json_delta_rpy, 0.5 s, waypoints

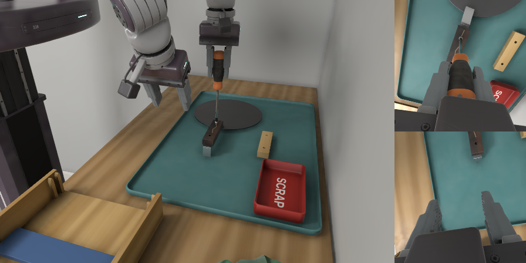R 489 -129 205, -1 48 -88, 100 1 -1, 55. L 537 75 208, 0 0 -100, 99 17 0, 30. Base. Camera 714 -661 456, -26 83 -49, 95 30 0

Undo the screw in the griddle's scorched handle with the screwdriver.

{"right": {"position": {"x": -0.4, "y": 0.8, "z": 0.5}}, "left": {"position": {"x": -0.6, "y": 0.2, "z": 20.7}, "rotation": {"roll": 0.0, "pitch": 0.1, "yaw": 2.6}, "grip": 0.22}, "base": {"forward": 0.3, "left": -0.1, "turn_left": 0.0}}
